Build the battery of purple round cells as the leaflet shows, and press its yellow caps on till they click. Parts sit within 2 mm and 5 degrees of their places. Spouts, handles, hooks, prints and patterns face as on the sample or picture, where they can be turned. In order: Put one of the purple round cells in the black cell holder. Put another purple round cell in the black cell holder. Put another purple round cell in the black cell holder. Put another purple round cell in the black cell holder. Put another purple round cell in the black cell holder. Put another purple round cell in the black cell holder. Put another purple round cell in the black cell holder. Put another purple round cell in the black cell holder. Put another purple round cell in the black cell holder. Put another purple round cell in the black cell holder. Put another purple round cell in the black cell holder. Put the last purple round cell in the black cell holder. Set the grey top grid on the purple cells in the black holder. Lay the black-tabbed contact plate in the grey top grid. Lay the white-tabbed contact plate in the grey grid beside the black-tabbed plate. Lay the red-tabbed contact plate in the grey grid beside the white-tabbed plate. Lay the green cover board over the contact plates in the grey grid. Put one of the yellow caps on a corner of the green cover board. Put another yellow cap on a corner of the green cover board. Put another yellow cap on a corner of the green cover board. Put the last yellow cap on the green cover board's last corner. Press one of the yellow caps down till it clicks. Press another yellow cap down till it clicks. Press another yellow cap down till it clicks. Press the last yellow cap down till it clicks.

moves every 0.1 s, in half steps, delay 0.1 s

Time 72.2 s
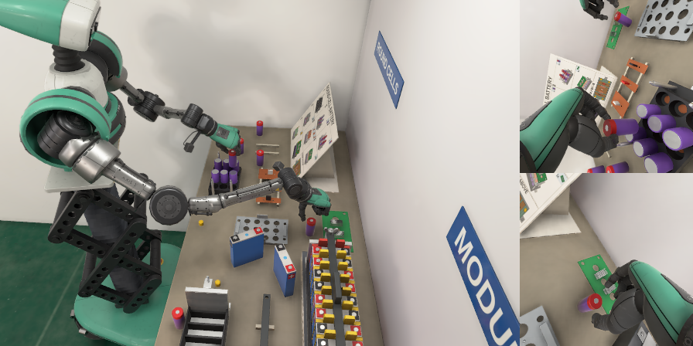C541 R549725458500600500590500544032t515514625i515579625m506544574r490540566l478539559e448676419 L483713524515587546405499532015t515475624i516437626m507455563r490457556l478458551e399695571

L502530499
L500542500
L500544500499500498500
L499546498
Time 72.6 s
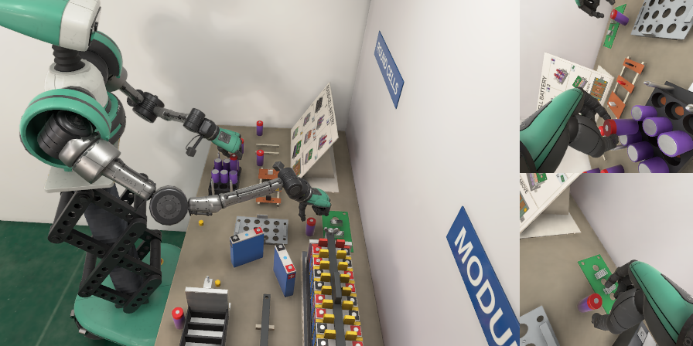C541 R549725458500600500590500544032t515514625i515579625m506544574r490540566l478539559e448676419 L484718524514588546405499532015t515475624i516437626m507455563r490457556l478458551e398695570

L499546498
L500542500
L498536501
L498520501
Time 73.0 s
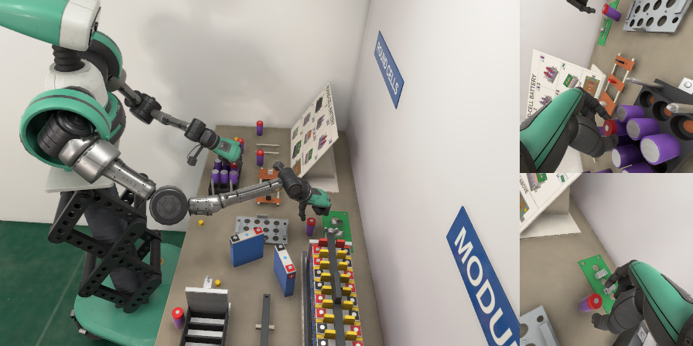C541 R549725458500600500590500544032t515514625i515579625m506544574r490540566l478539559e448676419 L484728524515588545405500532015t515475624i516437626m507455563r490457556l478458551e395697570

L499506498
hold
hold
L500500500t502485497i502513496
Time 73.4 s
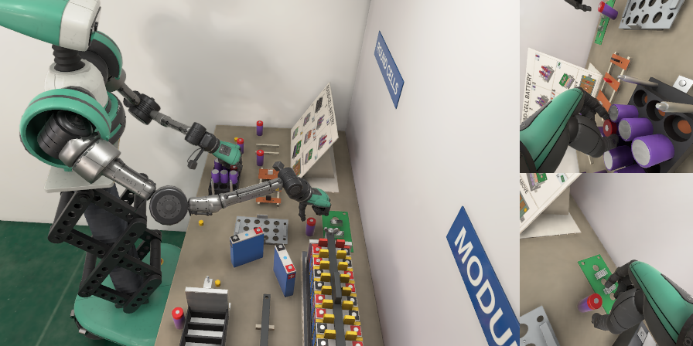C541 R549725458500600500590500544032t515514625i515579625m506544574r490540566l478539559e448676419 L484731524515588545405500532015t515475624i516437626m507455563r490457556l478458551e394697570

Lt500495499i500505499
Lt500501500i500499500
Lt500501500i500499500
L500498500t500502500i500499500
L500494500t500502500i500498500
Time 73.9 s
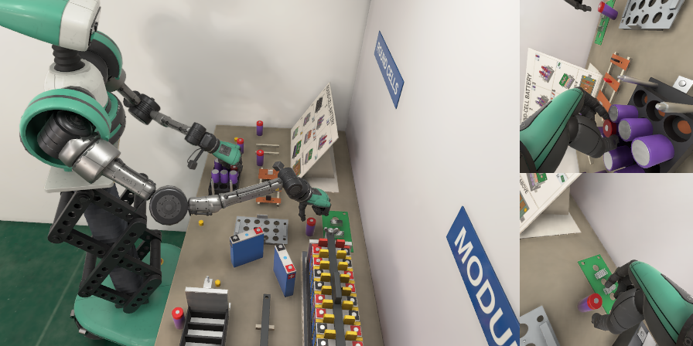C541 R549725458500600500590500544032t515514625i515579625m506544574r490540566l478539559e448676419 L484731524515588545405500532017t515477625i515434626m507455563r490457556l478458551e394697570

L500478500t500505500i500493500m500500502r500501501l500501501
L504460505t500510500i500487500m500501506r500501502e515490509
L519444521492500503500t500508500r500502506l501502505
L536442543483500508500t500504500m500500506r500501504l501501504
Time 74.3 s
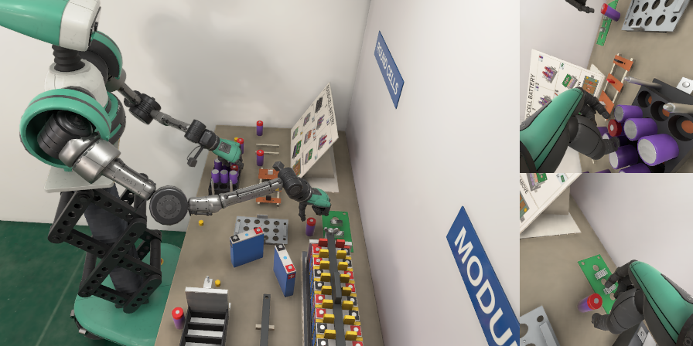C541 R549725458500600500590500544032t515514625i515579625m506544574r490540566l478539559e448676419 L484727524515588545405500532026t515482625i515427626m507456565r490458557l478459551e395696570

L552454561475500510500m500500506r500503504
L560474570469500512500t500499500r500501505l501502503
L561488572464498513500
L561498572463498511500l500501502
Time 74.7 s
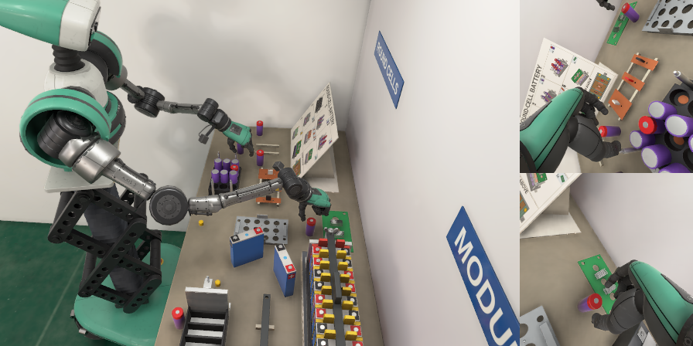C541 R549725458500600500590500544032t515514625i515579625m506544574r490540566l478539559e448676419 L493718534509595531405499532033t515486625i515421626m507456573r490461563l479461556e399692576

L563510570465500510500l500500501
L560520567469500509500r500500501
L544530550479500506500l500499501
L524534527490498503500
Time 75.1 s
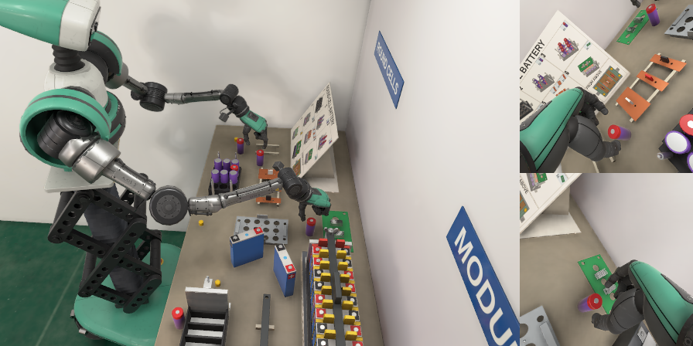C541 R549725458500600500590500544032t515514625i515579625m506544574r490540566l478539559e448676419 L504719546502600509405499532032t515486625i515421626m507456574r490460565l479462558e403688579

L507526509l500499501
hold
hold
hold
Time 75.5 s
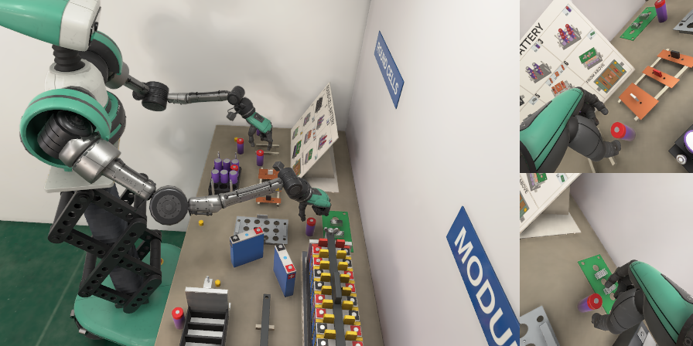C541 R549725458500600500590500544032t515514625i515579625m506544574r490540566l478539559e448676419 L508725551500600502405499531032t515486625i515421626m507456574r490460566l479461559e405688578

L498514501500502500500t500497500i500503500
L498530501t500495500i500505500
L497538500t500495500i500506500
L497536500499500498500t500495500i500507500
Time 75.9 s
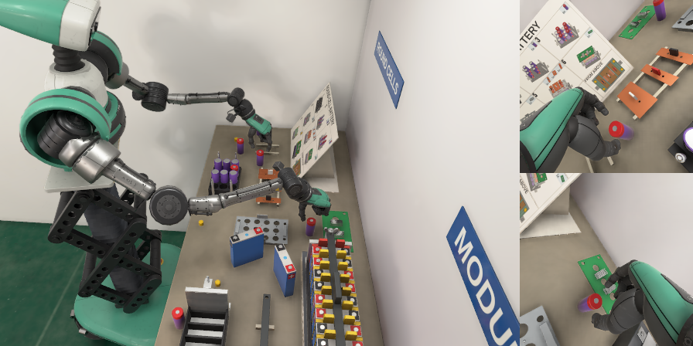C541 R549725458500600500590500544032t515514625i515579625m506544574r490540566l478539559e448676419 L508728551500600502405499532029t515483625i515423626m507456574r490460566l479461559e404688578

L500522500t500495500i500507500
Lt500496500i500507500
L500498500t500495500i500507500
Lt500495500i500507500
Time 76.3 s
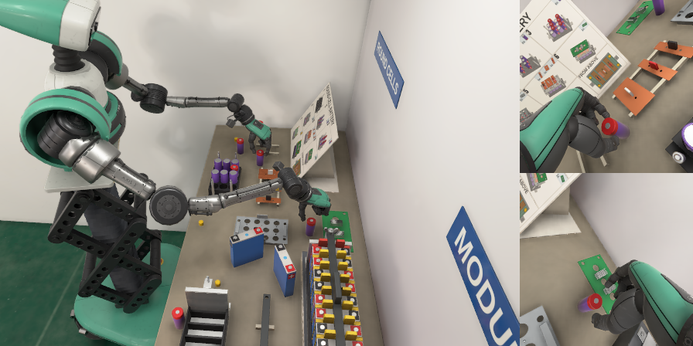C541 R549725458500600500590500544032t515514625i515579625m506544574r490540566l478539559e448676419 L508733551500600501405500532019t515478625i516432626m507456574r490460566l479461559e403689577

Lt500495500
Lt500494498i501508497r500500499
Lt501487496i502514495m500500497r500500497l500500498
Lt502481494i503519493l501500497
